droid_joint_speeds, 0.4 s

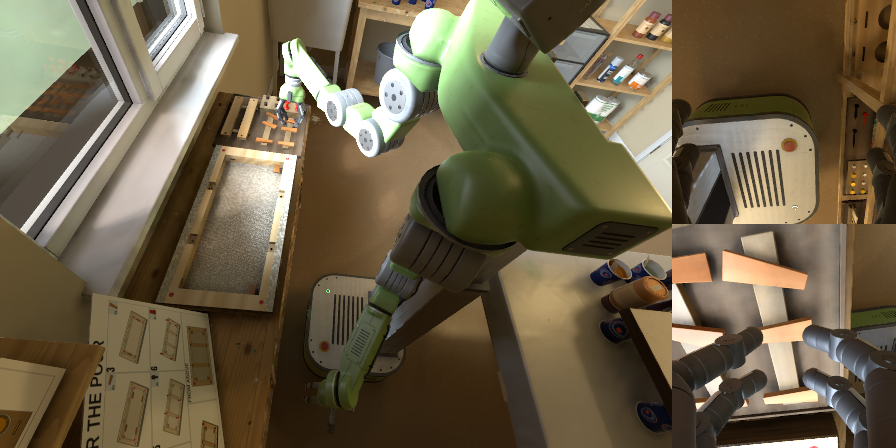R joints 54 18 51 29 138 132 -93, 397 -589 845, 2 15 -99, -99 13 0, 27, tips 18 -22 146, 18 21 147, -18 22 147, -18 -21 146. L joints 66 -41 30 78 157 80 -95, 148 348 572, 0 0 -100, 99 -11 0, 126, tips 18 74 147, 18 -74 147, -18 -74 147, -18 74 147. Torso joints 686. Base. Camera 276 436 1636, -9 -57 -82, -99 -5 14

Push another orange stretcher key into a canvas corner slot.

[-0.05, -0.34, 0.07, 0.47, -0.19, -0.03, 1.07, 0.78, 0.000, 0.000, 0.000, 0.000, 0.000, 0.000, 0.000, 0.000, 0.000, 0.000, 0.000, 0.000, 0.00, 0.00, 0.00, 0.00, 0.00, 0.00, 0.01, 0.00, 0.000, 0.000, 0.000, 0.000, 0.000, 0.000, 0.000, 0.000, 0.000, 0.000, 0.000, 0.000, 0.000, 0.000, 0.000, 0.000]
